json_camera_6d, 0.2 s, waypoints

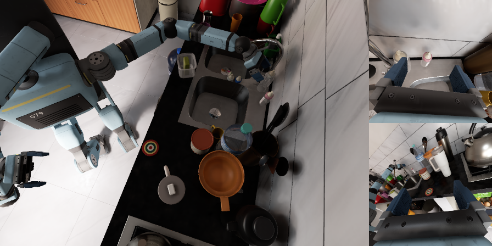R -515 166 657, 100 5 7, -5 100 -7, 94. L 395 -257 923, 70 64 31, -51 75 -42, 94. Camera 1871, 1 -38 -92
{"right": {"position": [-0.515, 0.166, 0.657], "rotation": [0.073, -0.065, -0.995, -0.048, 0.997, -0.068], "gripper": 0.094}, "left": {"position": [0.395, -0.257, 0.923], "rotation": [0.506, -0.134, -0.852, -0.507, 0.753, -0.420], "gripper": 0.094}}

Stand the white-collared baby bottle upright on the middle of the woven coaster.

{"right": {"position": [-0.515, 0.166, 0.658], "rotation": [0.073, -0.064, -0.995, -0.048, 0.997, -0.068], "gripper": 0.094}, "left": {"position": [0.418, -0.291, 0.973], "rotation": [0.612, -0.131, -0.780, -0.317, 0.863, -0.393], "gripper": 0.094}}
